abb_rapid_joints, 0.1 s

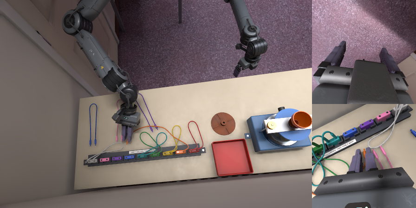R joints 7 68 -22 96 -25 -51 -76, 542 -591 807, 59 -49 -65, -64 -77 0, 14. L joints 5 -1 -17 89 6 -94 12, 445 130 629, 0 0 -100, 0 -100 0, 94. Torso joints 339. Base. Camera 791 -454 1638, -37 5 -93, 43 89 -12
T_ROB_R: MoveAbsJ [7.0,68.3,-21.9,96.2,-24.6,-51.4,-76.3], vmax, fine, tool0;
T_ROB_R: g_MoveTo 13.6;
T_ROB_L: MoveAbsJ [4.6,-1.0,-17.4,88.9,5.8,-93.6,11.7], vmax, fine, tool0;
T_ROB_L: g_MoveTo 94.0;
Set_torso [339.3];
Set_base [0.0,0.0,0.0];

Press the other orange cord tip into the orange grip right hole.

T_ROB_R: MoveAbsJ [7.6,67.6,-23.3,94.6,-22.2,-50.5,-78.2], vmax, fine, tool0;
